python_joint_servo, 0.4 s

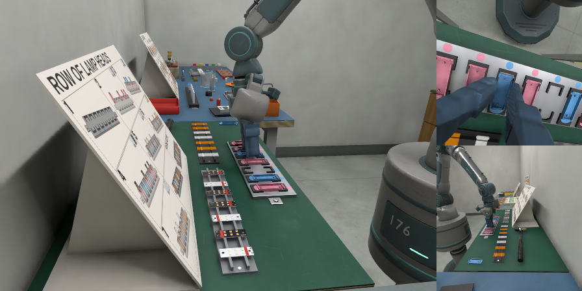R joints 38 29 112 7 48 -28, 410 -268 26, -6 16 -99, 27 95 14, 19. Torso joints 76. Base. Camera 783 357 310, -39 -85 -35, -91 40 2
arm.servo_j([0.662, 0.507, 1.954, 0.121, 0.830, -0.480])
arm.gripper.move(0.019)
torso.move(0.076)
base.move(0.000, 0.000, 0.000)

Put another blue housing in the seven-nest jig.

arm.servo_j([0.660, 0.507, 1.964, 0.123, 0.821, -0.481])
arm.gripper.move(0.017)
